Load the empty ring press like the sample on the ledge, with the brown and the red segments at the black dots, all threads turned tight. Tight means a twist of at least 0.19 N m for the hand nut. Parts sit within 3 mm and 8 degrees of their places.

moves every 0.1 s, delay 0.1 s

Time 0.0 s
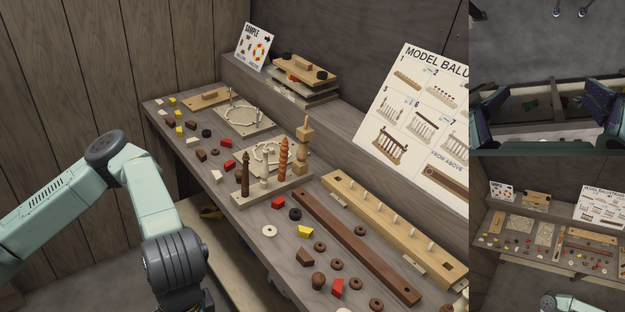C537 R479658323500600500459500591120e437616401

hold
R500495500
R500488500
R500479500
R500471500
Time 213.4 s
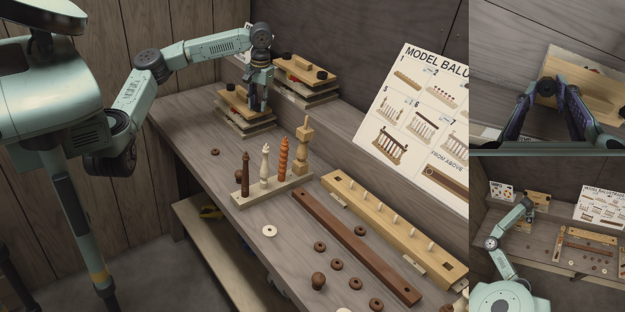C537 R521660536500600500430500571032e434622528

R500500500500536500500
R500500500500519501500
R500500500500507500500
hold
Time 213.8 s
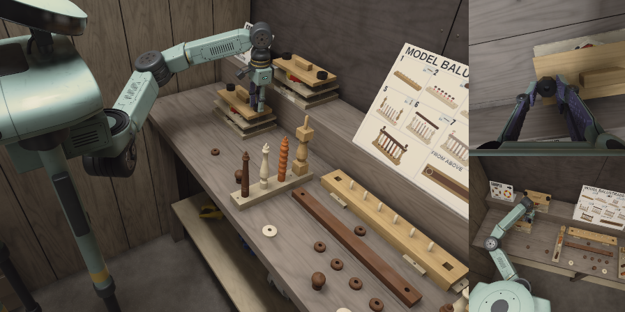C537 R521661536500600500467500594032e434624529

hold
R500500500500500500512
hold
hold
hold
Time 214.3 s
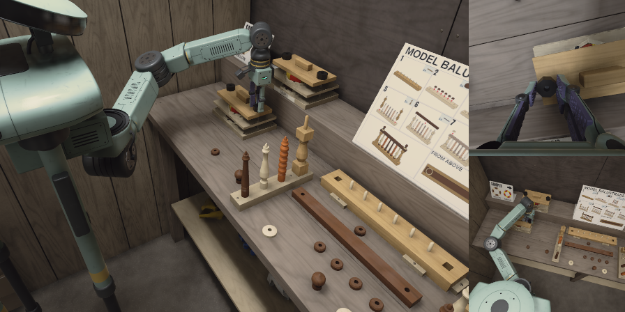C537 R521661536500600500467500594035e434624529

R500500500500498500500
R500500500500487500500e497484496
R500500500500473500500
R499498500500459500500
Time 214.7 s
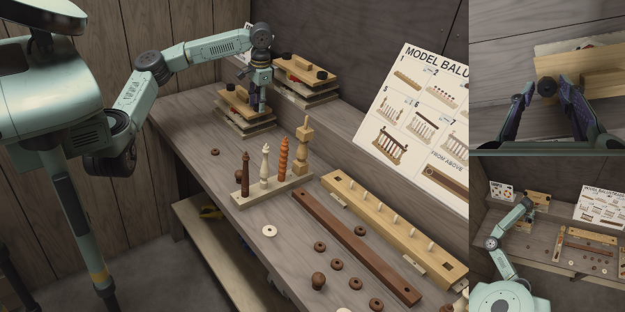C537 R521661535500600500464500593045e434622528

R500500500500448500500
R500500500500444500500
R500499500500443500500
R500500500500442500500
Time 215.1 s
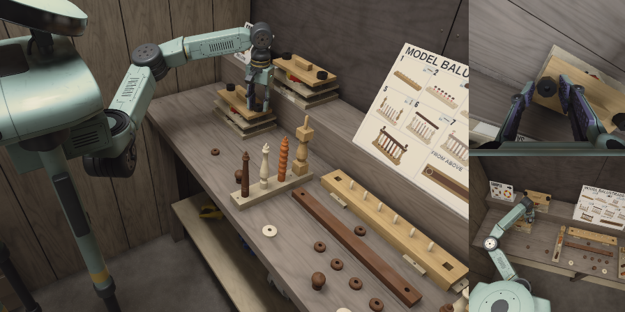C537 R521661535500600500415500553045e433617527

R500500500500442500500
R500500500500442500500
R500500500500442500500
R500500500500442500500
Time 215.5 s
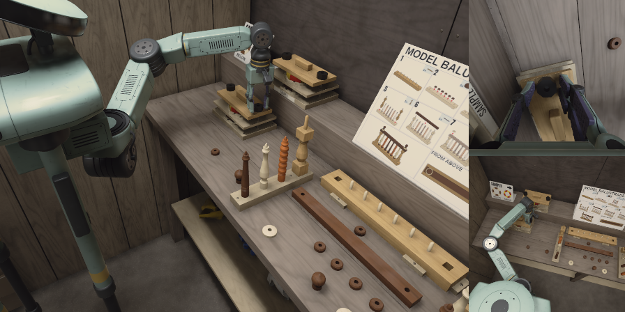C537 R521660535500600500404500472045e432613526

R500500501501441500500e499494498
R500500500501443500500
R500500500500443500500e500504502
R500499500500443500500
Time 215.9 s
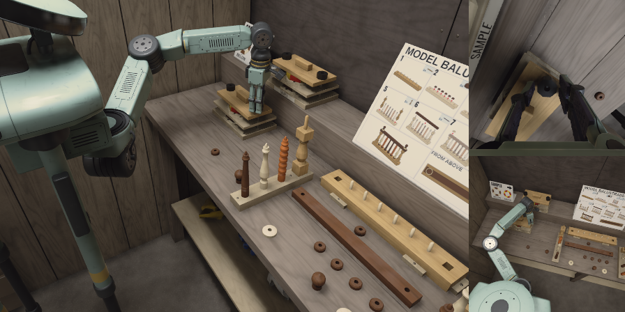C537 R521661536500600500469500405045e432609524

R500500500500441500500e500504501
R500500500500442500500e500503501
R500501500500442500500
R500500500500442500500e500501501
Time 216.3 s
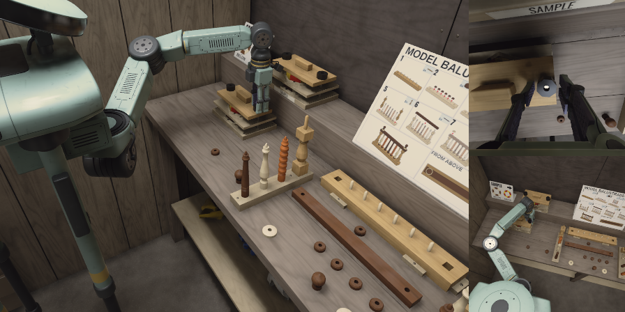C537 R521660535500600500550500413045e432611525

R499499499501443500500
R500500500500443500500e500501500
R500500500500445500500e501504501
R500500500500453500500
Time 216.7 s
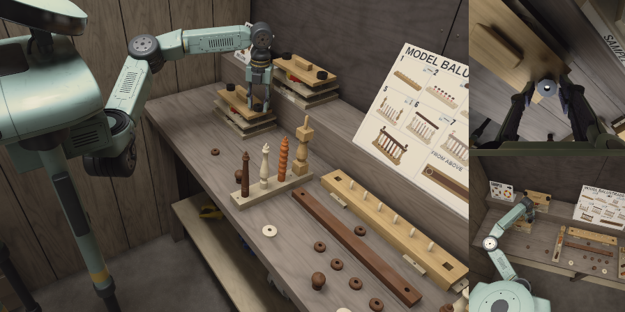C537 R521660535500600500598500480045e432610525

R500500500500465500460
R500500500500480500460
R500500500500493500460
R500500500500499500463
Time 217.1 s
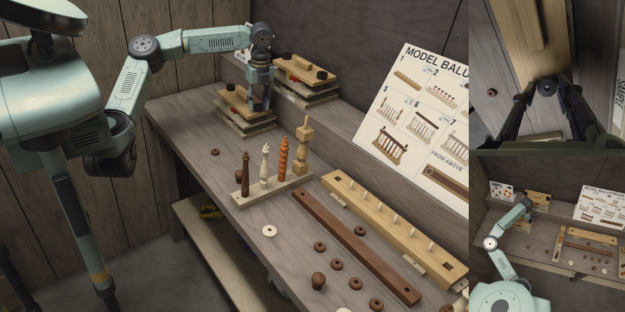C537 R521660535500600500595500533037e432610524

hold
hold
hold
hold
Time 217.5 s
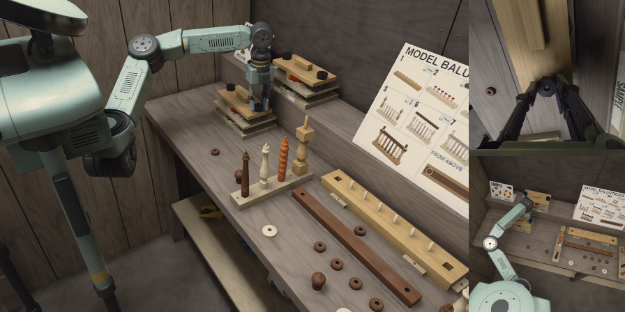C537 R521660535500600500594500534033e432610524

R500500500500503500500
R500500500500513500500
R500500500500527500500
R500500500500541500500
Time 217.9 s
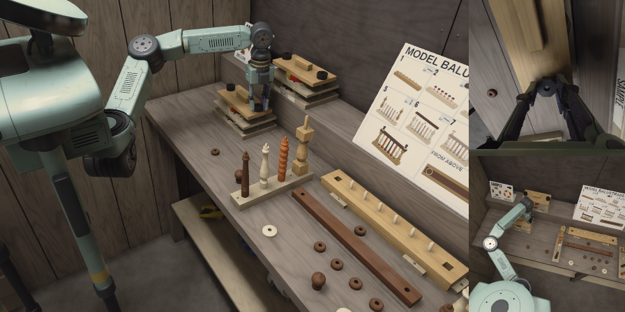C537 R521660535500600500595500530032e432610524

R500500500500551500500
R500500500500556500500
R500500500500558500500
R500500500500557500500
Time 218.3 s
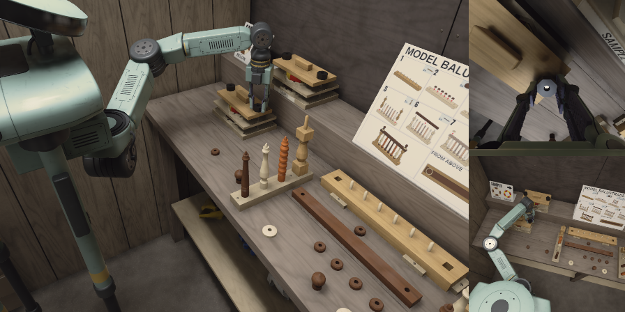C537 R521661535500600500590500457032e432614526

R500500500500559500500
R500500500499559500500
R500500500499558500500
R500500500500557500500
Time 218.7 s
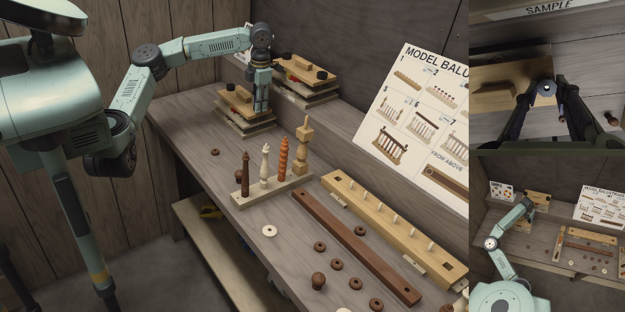C537 R521661535500600500538500407032e433619527

R500500500500559500500e501503501
R500500500499559500500e500499500
R500500500500558500500
R500500500500557500500
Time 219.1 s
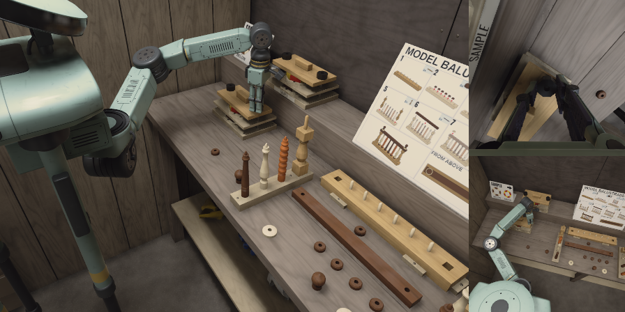C537 R521661536500600500446500416032e433620528

R500500500499558501500e501498499
R500500500500558501500e500494498
R500500500500558501500
R500500500500557501500
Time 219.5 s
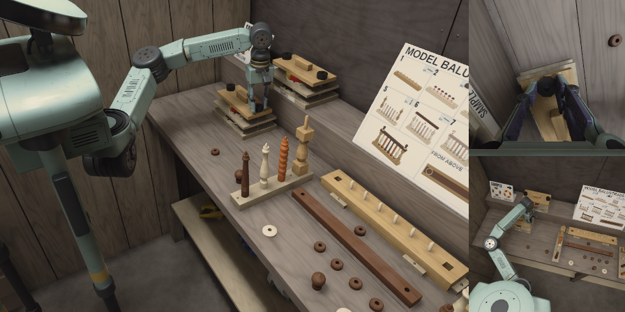C537 R521661536500600500401500485032e433620528

R500500500500558501500e500497499
R500500500500559501500
R500500500500556501500e501499499
R500500500500546501500
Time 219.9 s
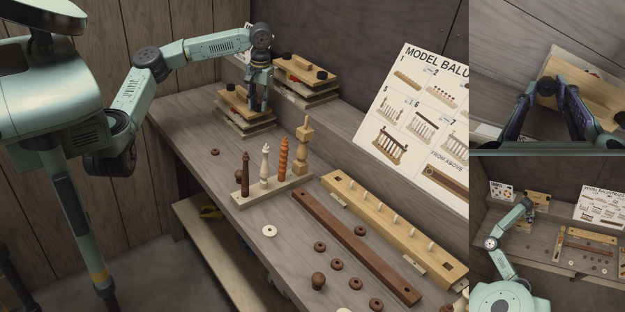C537 R521661536500600500423500564032e433621528

R500500500500536501500
R500500500500520501500
hold
hold
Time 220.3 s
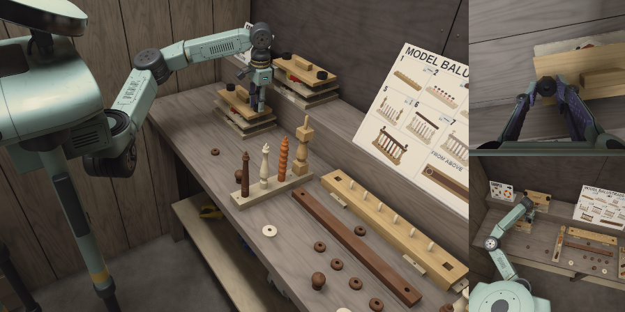C537 R521661536500600500466500594032e434622528

hold
R499500500500500500512
hold
R500500500
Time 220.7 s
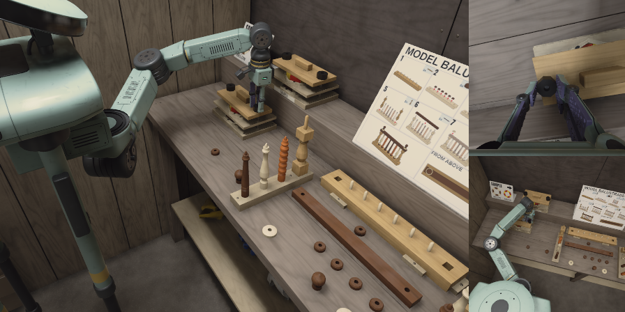C537 R521661536500600500467500594034e433622528

hold
R500500500500493501500
R500500500500480501500
R500500499500466500500
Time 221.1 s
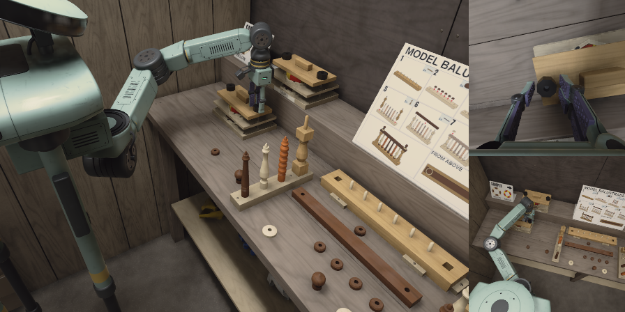C537 R521661536500600500463500593045e434622528

R500500500500453500500
R500499500501445500500
R500499500501443500500
R500500500500442500500
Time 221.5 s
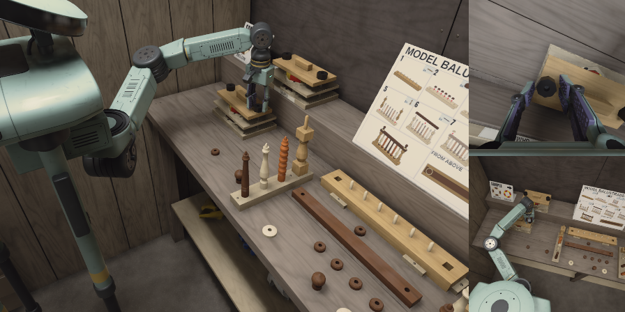C537 R521661536499600500415499553045e433619528

R500500501500442500500
R500500500500443500500
R500500500501442500500
R499500500500443500500
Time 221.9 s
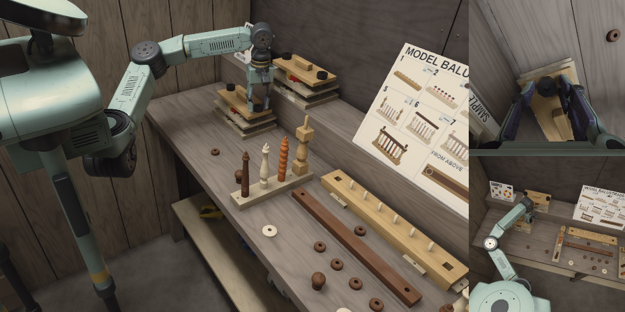C537 R521661536499600500404499471045e433615526

R500500500500443499500
R500500500500442500500e498493497
R500500500501443500500e500497499
R500500500500442500500
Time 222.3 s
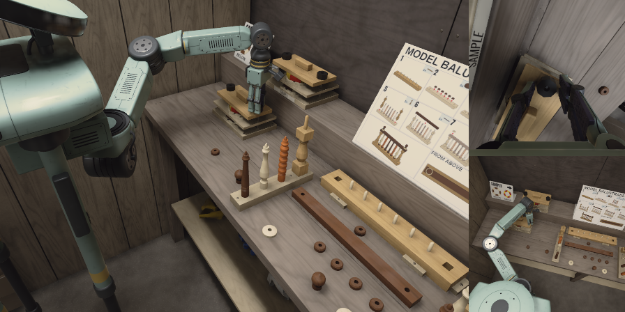C537 R521661536500600500458500409045e432611525

R500500500500442500500e500502501
R500499500500442500500
R500500500500442500500e500502501
R500500500501443500500e500503501
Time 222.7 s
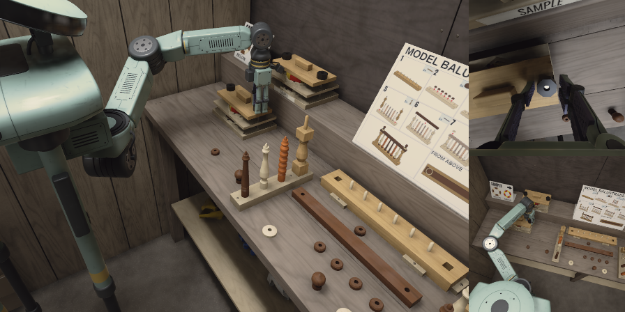C537 R521661535500600500541500409045e432611525

R500501500500443500500
R500500500500442500500e501501501
R500499500500442500500e500502501
R500500500500449500500
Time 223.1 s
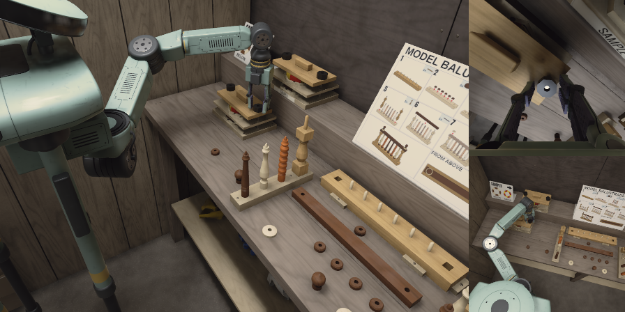C537 R521661536500600500592500460045e432611525

R500500500500458500500
R500499500500472500460e500500500
R500500500500487500460
R500501500500497500460
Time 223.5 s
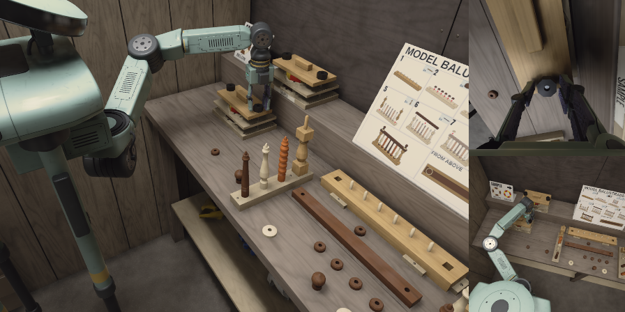C537 R521660535500600500595500531044e432610524

R500500500500500500460
R500500500
hold
hold
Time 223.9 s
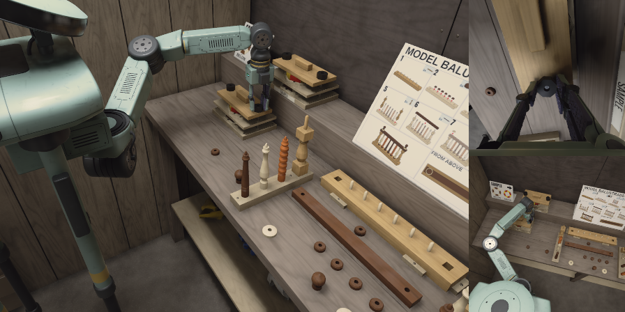C537 R521661536500600500594500534033e432610525

hold
R500500500500507500500
R500500500500520500500
R500500500500535500500
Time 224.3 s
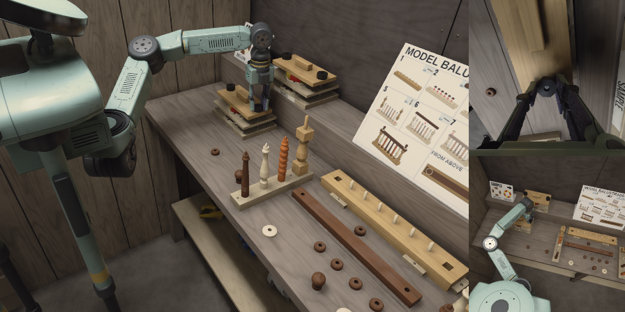C537 R521661536500600500595500530032e432611525

R500500500500547500500
R500500500500554500500
R500500500500558500500
R500500500500557500500
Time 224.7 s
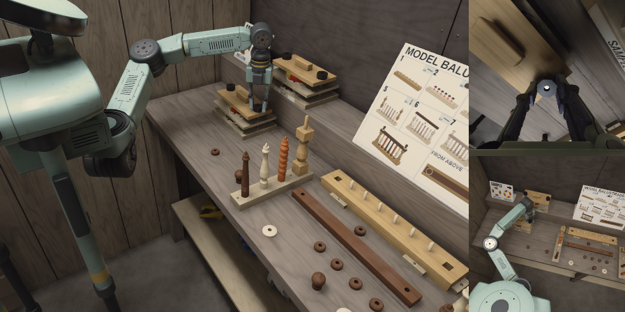C537 R521661536500600500594500467032e432614526

R500500500500557500500
R500500500500557500500
R500500500500559500500
R500500500500559500500
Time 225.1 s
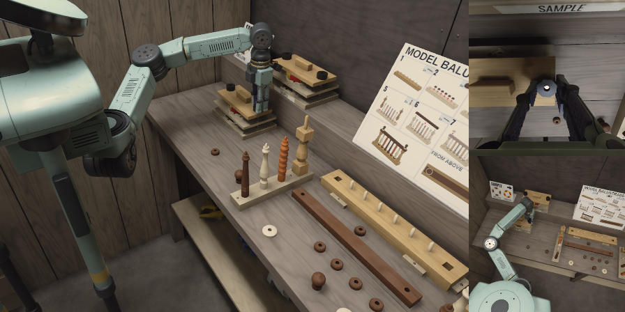C537 R521661536500600500548500412032e433619527

R500500500500557500500
R500500500500557500500e500498500
R500500500499557500500
R500500500500558500500
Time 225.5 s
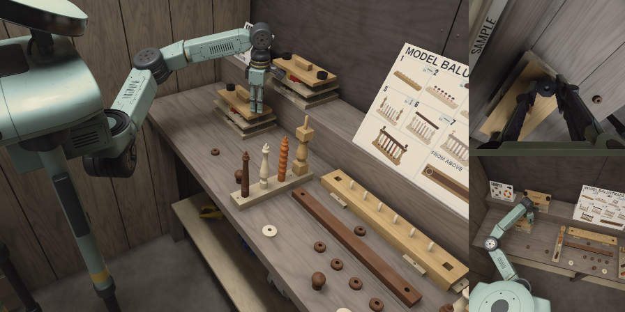C537 R521661536500600500465500406032e433621528

R500500500500557501500e501498499
R500500500500558501500e500494498
R500500500500558500500
R500500500499558501500
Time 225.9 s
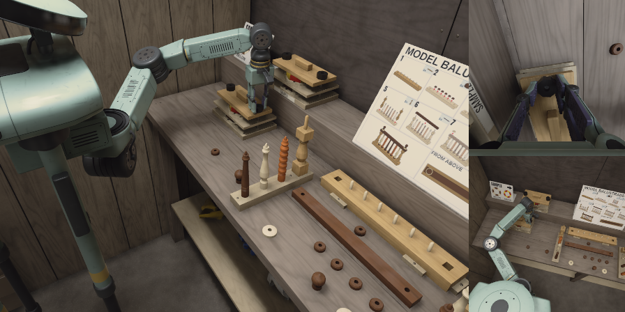C537 R521661536500600500403500474032e433620528

R500500500500558501500e501498499
R500500500500559500500e499493498
R500500500500558501500
R500500500500552501500
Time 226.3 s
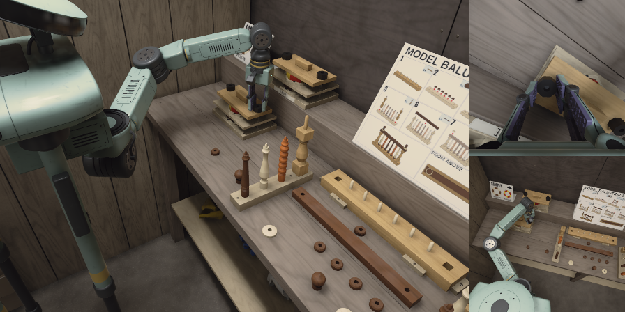C537 R521661536500600500417500556032e433620528

R500500500500543500500
R500500500500528500500
R500500500500513500500
hold
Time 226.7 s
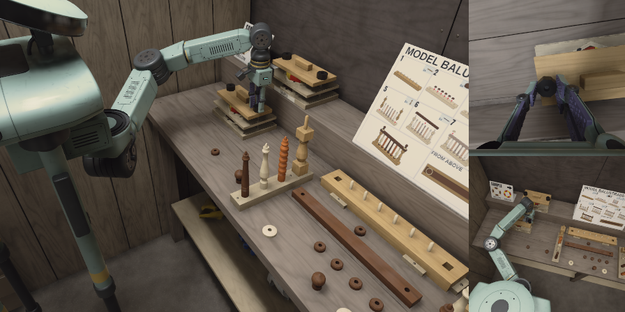C537 R521661536500600500464500593032e434623529

hold
R500500500500500501512
hold
R500500500500500500500
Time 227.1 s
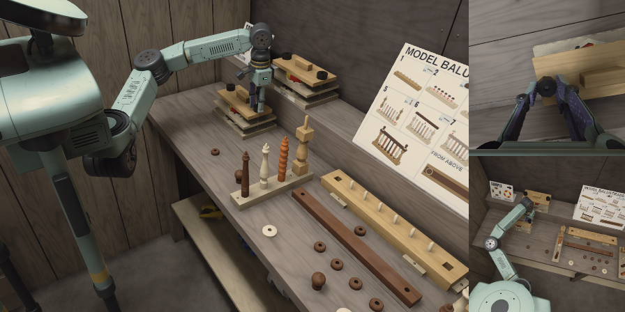C537 R521661536500600500467500594034e434623528

hold
R500500500500497500500
R500500500500487500500
R500500500500474500500
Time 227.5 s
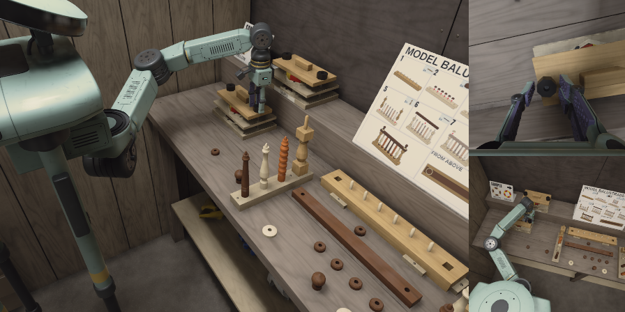C537 R521661536500600500466500594045e434623528

R500500500500459500500
R500500500500448500500
R500500500500444500500
R500500500500442500500
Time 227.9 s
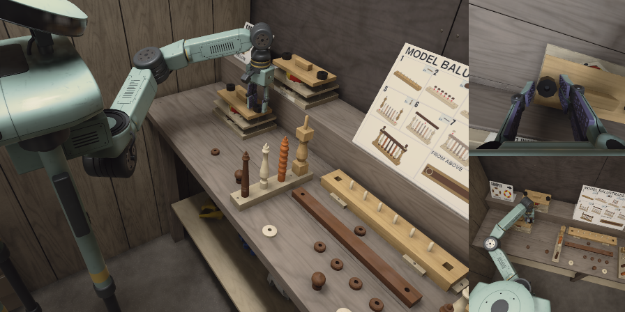C537 R521661536499600500422500562045e434620528

R500500500500442500500
R500499500501442500500
R500499500501442500500
R500500500500443500500
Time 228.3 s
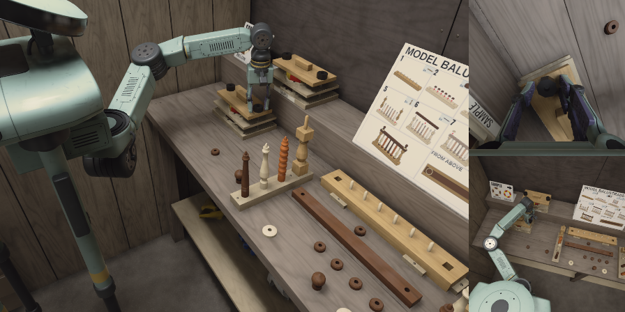C537 R521661535499600500402499481045e433616527

R499500500500443500500
R500500500500442500500
R500500500500443500500e499494498
R500500500501442500500e499497499
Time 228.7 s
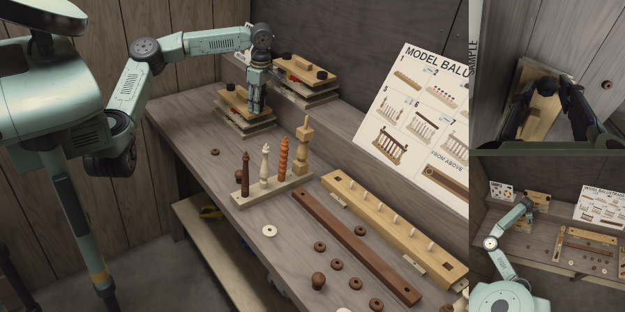C537 R521661535499600500440500420045e432612525

R500500500501443500500
R500500500500443500500e499502501
R500499500500442500500
R500501500500442500500e499503501
